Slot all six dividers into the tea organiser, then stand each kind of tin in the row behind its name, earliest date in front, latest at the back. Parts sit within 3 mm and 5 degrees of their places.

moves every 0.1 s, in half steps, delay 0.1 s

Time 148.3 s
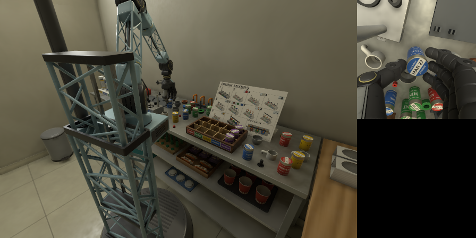C528 R478613565503600506546494589041t500469676i530525677m500533679r470526677e442459489

R527408460500498500500m500491498r500499500
R542428436500494500500
R551456418500490500500
R557476410498488499500
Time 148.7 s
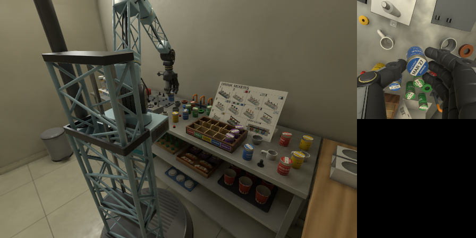C528 R486597552503600507542493591041t500469676i530524677m500533679r470525677e446449472

R559492407498488499500
R561498407498488499500
R562500406498488499500
R560500405498488499500e520484456
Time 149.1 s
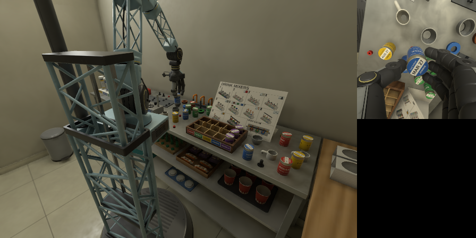C528 R499596532502600507533493594041t500469676i530524677m500533679r470525677e452444460

R560500405498488499500e518486460
R559500407498488499500e519490458
R562500406498488499500e519492458
R560500405498488499500
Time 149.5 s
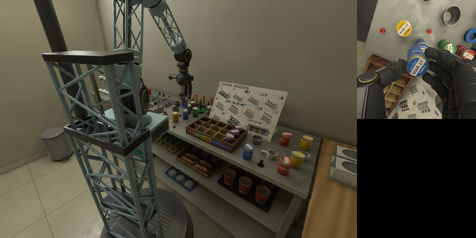C528 R512596512502600507524493597041t500469676i530524677m500533679r470525677e457442450

R560500405498488499500
R559502407498488499500
R561502407498488499500
R562500406498488499500
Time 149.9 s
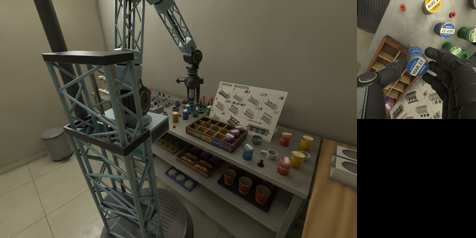C528 R524596491501600507515493599041t500469676i530524677m500533679r470525677e461440443

R560500405498488499500
R559500407498488499500
R559500407498488499500
R562500406498488499500
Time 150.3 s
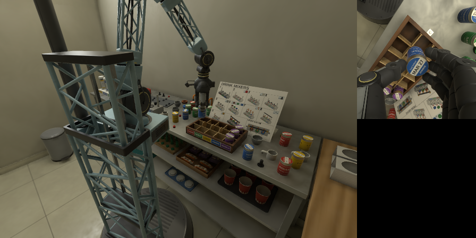C528 R537596471501600507506493600041t500469676i530524677m500533679r470525677e465440439

R562502406498488499500
R559504407498488499500
R555508414498490499500
R551512423498492499500
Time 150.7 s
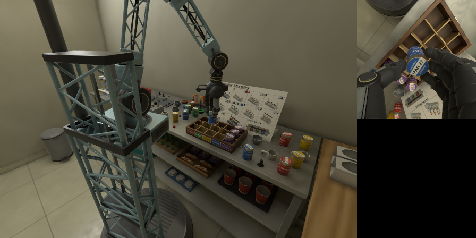C528 R550597451500600507497493600041t500469676i530524677m500533679r470525677e473442439

R538522443
R524526463
R512518481
hold
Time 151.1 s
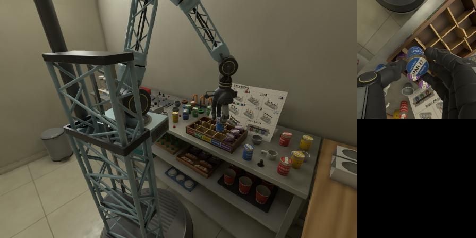C528 R556602442500600506495494600041t500469676i530524677m500533679r470525677e481444441

hold
hold
R499528502503500499500e521510515
R499554502
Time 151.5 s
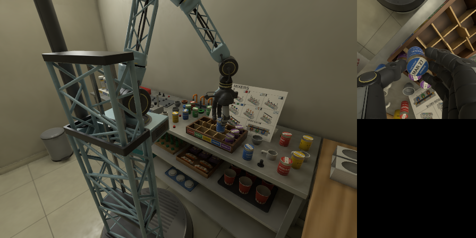C528 R555604442500600507495493600041t500469676i530524677m500533679r470525677e482445442

R502566501502498501500
R503560499503498499500
R500548500
R500538500
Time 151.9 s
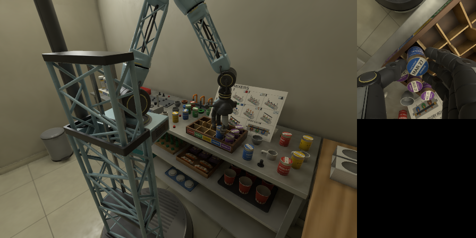C528 R556617442500600508495492600041t500469676i530524677m500533679r470525677e494450446

R498528499
R498522499
R500512500
hold
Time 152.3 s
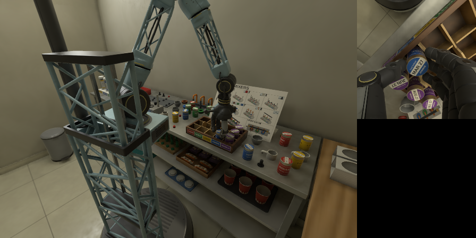C528 R556622442500600508495492600041t500469676i530524677m500533679r470525677e499452446

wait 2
Rt500503500m500495499
Rt500499500m500499500
R499500502i500501500m500501500r500501500
hold
Rt500499500i500502500m500501500r500502500
Rt500499500i500502500m500501500r500502500
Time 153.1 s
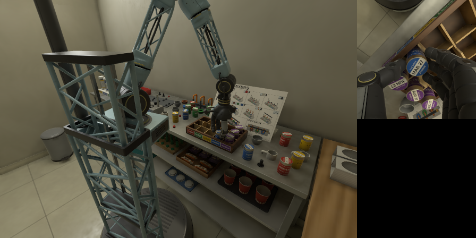C528 R555622442500600508495492599045t500467676i530526677m500535679r470526677e498452446

Rt500495500i500506500m500505500r500506500
Rt500491500i500512501m500507500r500511501
Rt500493500m500505499r500510500
Rt500496500m500501499r500507500
Ri500503500
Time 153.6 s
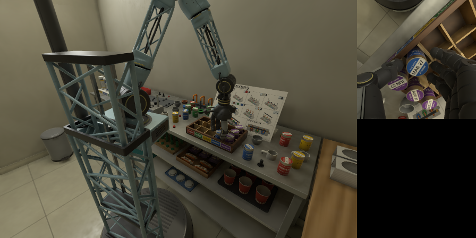C528 R555622442500600509495492599057t500460676i530537678m500540678r470537678e499452446

Ri500502500m500499500
Rm500499500
hold
R501500503
hold
R498484504
R496456503
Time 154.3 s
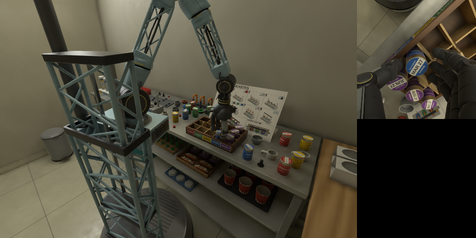C528 R556622442500600508495492599056t500460676i530538678m500539678r470538678e497451446

R486440520499500502500
R471446548
R457462575500500504500
R449478586499500506500e452490523
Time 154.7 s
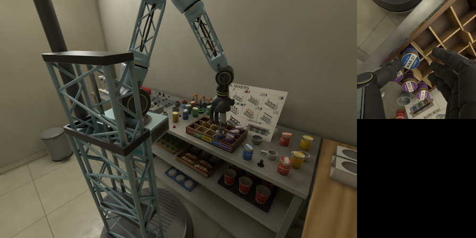C528 R551610450500600508495492600056t500460676i530538678m500539678r470538678e484446446

R449492591498500508500e464496531
R449500595498500508500e473500531
R448500593501500507500e475502528
R448498593501500507500e477502527
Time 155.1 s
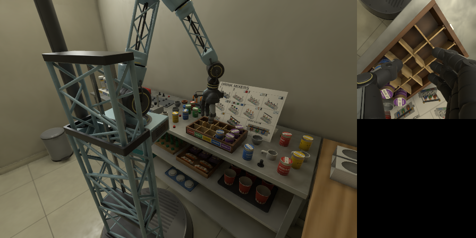C528 R540609469495600507495493600056t500460676i530538678m500539678r470538678e476445452

R447500594501500507500
R448500593501500507500
R448500593501500507500
R448500593500498509500
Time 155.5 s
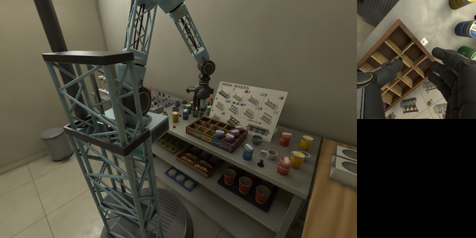C528 R529608489490599507496493600056t500460676i530538678m500539678r470538678e472446459

R448500593500498509500
R449500591501500507500
R451502587499500506500
R456504583500500504500e484514541
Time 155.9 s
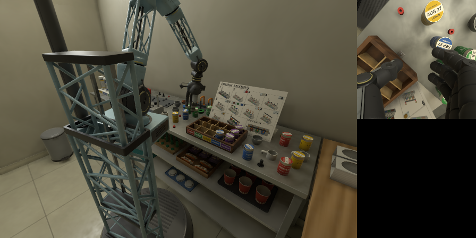C528 R518609509485599505496494600056t500460676i530538678m500539678r470538678e469449467

R461510568502500505500e488514537
R470514550
R485512530
R494506512
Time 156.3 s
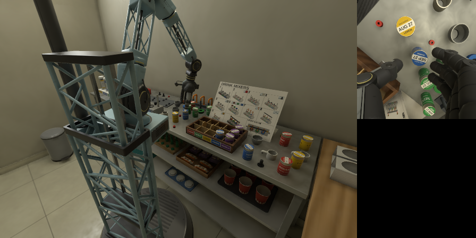C528 R510611522482598505496494600056t500460676i530538678m500539678r470538678e467452474

R499502502
hold
hold
R503520499
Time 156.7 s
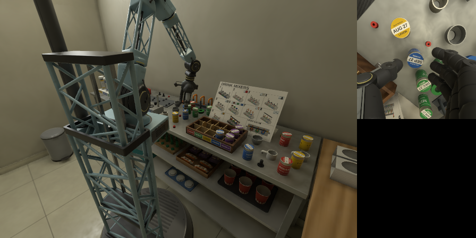C528 R510612523482598506496494600056t500460676i530538678m500539678r470538678e467452474

R507540499
R507548499
R505542498
R501534498
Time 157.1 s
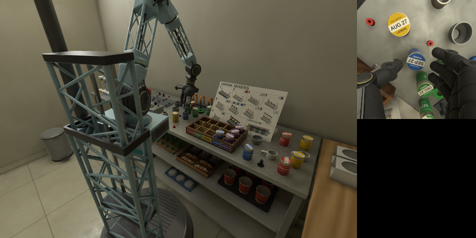C528 R511619523482598505496494600056t500460676i530538678m500539678r470538678e472456480

R500528500
R500516500
hold
hold
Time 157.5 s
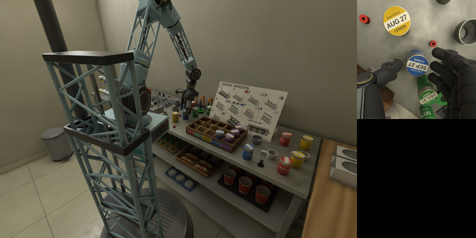C528 R511624523482598506496494600056t500460676i530538678m500539678r470538678e474458482

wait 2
Rt500503500i500496500m500497500r500497500
Rt500507500i500493500m500493500r500494500
Rt500510500i500490500m500490500r500490500
Rt500512500i500489500m500489500r500489500
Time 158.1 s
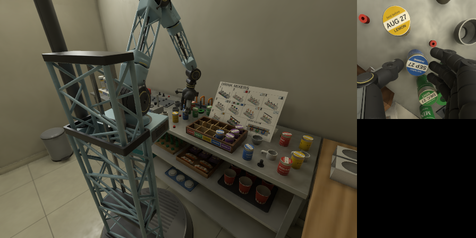C528 R511624523482598506496494600045t500465676i530532678m500533678r470533678e474458482

Rt500503500i500498500m500499500r500499500
Rt500503499i500500499m500498499r500501500
Rt500505498i500501499m500496498
hold
R500486500t500507499i500497500m500493499r500497500
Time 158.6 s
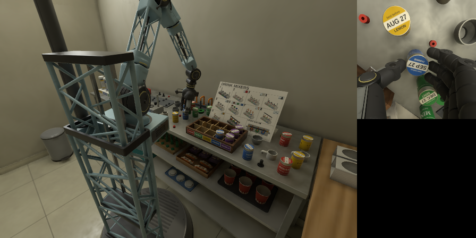C528 R511624523482598506496494600042t500468676i530528677m500533678r470530678e474458482

R500462500t500506499m500492499
R502434496
R505414491i500498499m500491498r500498499
R515408479t500506498m500490498e465462437
